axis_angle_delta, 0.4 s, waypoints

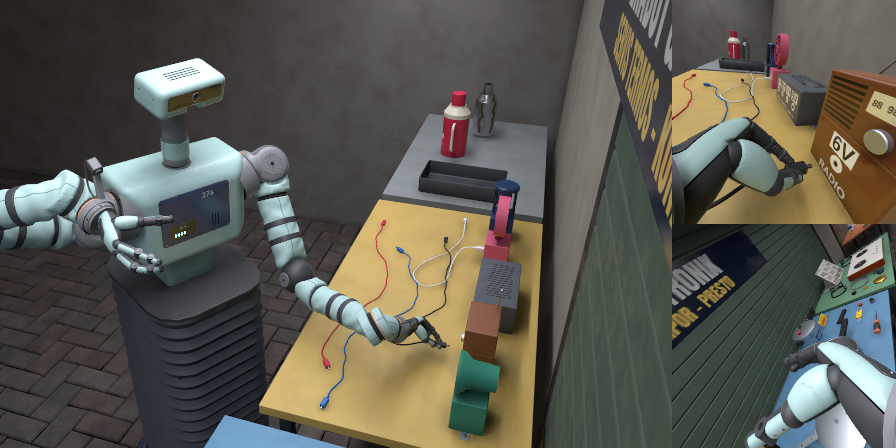R 455 -255 530, 63 77 -12, 72 -63 -27, 81, tips 13 -10 103, 18 89 104, 3 90 105. L 573 367 43, 64 46 -62, 58 -81 0, 2, tips 14 -27 104, 13 -47 105, 6 -38 53. Base. Camera 1264 -604 1033, -65 58 -49, 67 75 1

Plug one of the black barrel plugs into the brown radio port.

right position: 0.0 0.0 0.0; rotation: -0.99 0.12 -0.04 0.1
left position: 1.2 0.7 -0.1; rotation: -0.58 0.40 -0.71 0.9; gripper: 0.0; thumb: 0.2 -1.9 -0.7; index: 0.3 1.9 -0.8; middle: 0.0 0.0 0.0
base: 0.0 0.0 0.0
